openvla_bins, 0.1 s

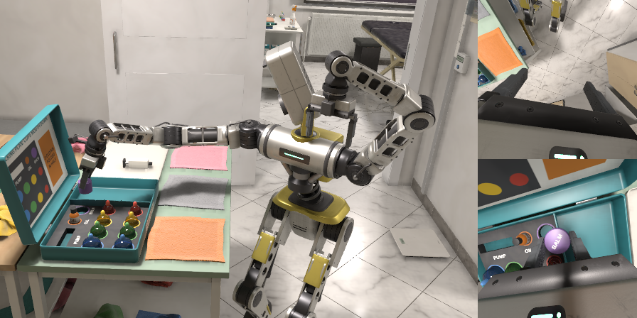R -543 79 1686, -38 83 41, 2 -43 90, 45. L 251 -61 1342, -5 90 43, 82 28 -49, 110. Base. Camera 955, 5 -90 -43

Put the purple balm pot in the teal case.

125 136 123 127 127 127 99 128 128 128 128 128 128 255 128 128 128
